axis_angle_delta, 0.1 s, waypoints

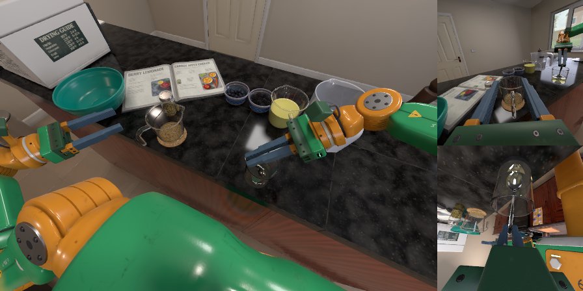R 302 41 125, -41 68 -61, -85 -52 -1, 8. L 237 378 155, 87 -49 -4, -49 -87 1, 50. Camera 114 33 459, 48 23 -85, 44 -90 0

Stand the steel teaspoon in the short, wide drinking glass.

right position: -0.1 -0.1 -0.2; rotation: -0.40 -0.20 -0.89 0.2; gripper: 0.0
left position: 0.0 0.0 0.0; rotation: -0.50 -0.82 -0.27 0.8
